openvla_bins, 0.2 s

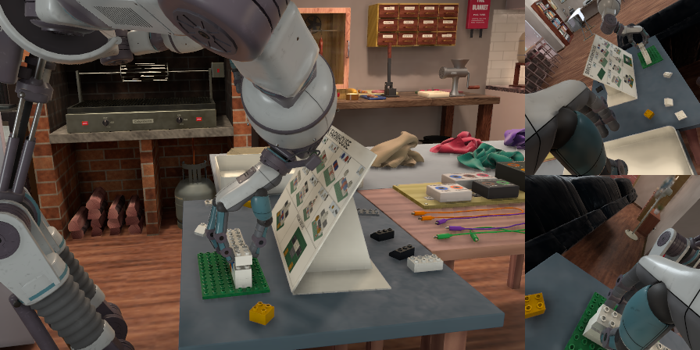R -40 143 890, 0 97 25, -98 5 -20, 25, tips 21 35 153, 34 81 155, 10 81 154. L -63 -284 1519, 2 96 26, -43 -23 87, 46, tips 21 -25 153, 33 -91 155, 9 -91 154. Base. Camera 1224, -2 -97 -26

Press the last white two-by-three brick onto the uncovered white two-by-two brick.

127 130 130 128 130 128 23 128 128 128 128 128 128 128 128 128 128 128 128 128 128 128 99 128 128 128 128 128 128 128 128 128 128 128 128
